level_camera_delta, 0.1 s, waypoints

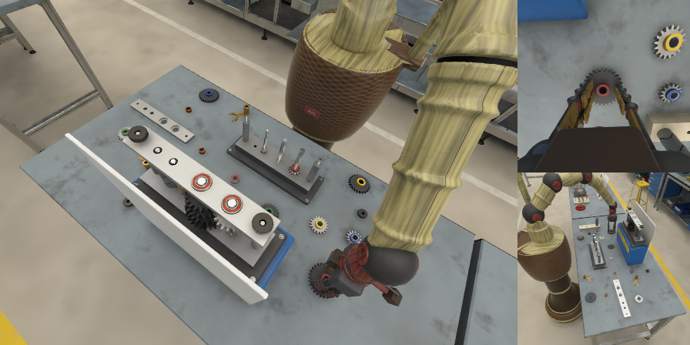R 231 643 70, 0 100 0, 58 0 81, 44. Base. Camera 675, 7 86 51, 100 -8 0

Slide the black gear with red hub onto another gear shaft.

R500500500499500500460 B501500500
